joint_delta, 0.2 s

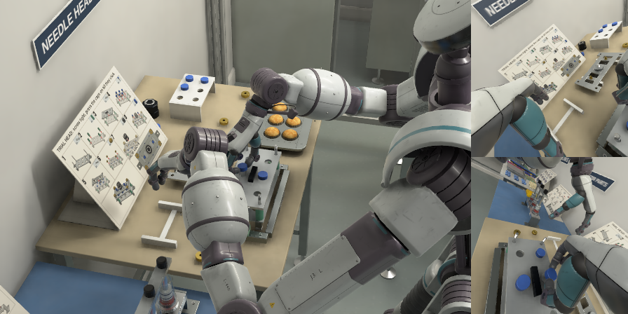R joints 32 39 -26 119 59 -79 -17, 556 -138 113, 2 0 -100, 51 86 1, 11, tips 25 35 133, 26 78 136, 8 55 84. L joints 55 33 -50 114 33 -85 41, 656 52 163, 0 1 -100, -96 27 0, 119, tips 22 14 152, 30 -130 153, 6 -130 155. Torso joints 553. Base. Camera 41 1201 1349, 28 -72 -64, -94 -35 -3

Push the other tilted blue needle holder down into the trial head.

R521504486472564494408497t500501499i500497498m500500500 Lt500500500i500500501m500499500 B500500500
